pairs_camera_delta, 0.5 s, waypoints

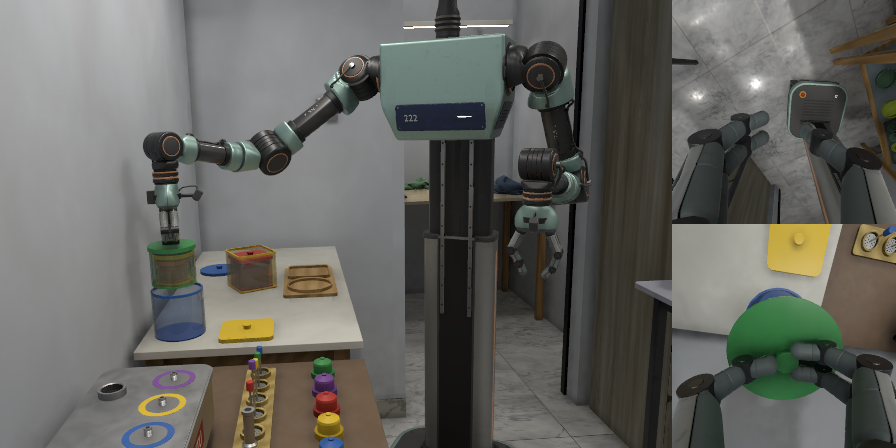R -396 50 1389, 4 99 15, 27 13 -95, 10, tips 0 -14 127, 12 14 130, -12 13 129. L 440 102 1281, 3 98 19, -90 -6 43, 31, tips 0 24 146, 12 -23 147, -12 -23 147. Base. Camera 1323, -3 -98 -19

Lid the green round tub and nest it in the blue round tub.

R: position x=+4 y=+65 z=+21 rotation rx=-0.6 ry=+0.1 rz=-0.4 grip=-10 thumb thumb_x=+0 thumb_y=+14 thumb_z=-9 index index_x=+0 index_y=-15 index_z=-9 middle middle_x=+0 middle_y=-13 middle_z=-7 | L: position x=+0 y=+0 z=+0 grip=-1 thumb thumb_x=+0 thumb_y=+1 thumb_z=+1 index index_x=+0 index_y=+0 index_z=+0 middle middle_x=+0 middle_y=+0 middle_z=+0 | base forward=+0 left=+0 turn_left=+0.0
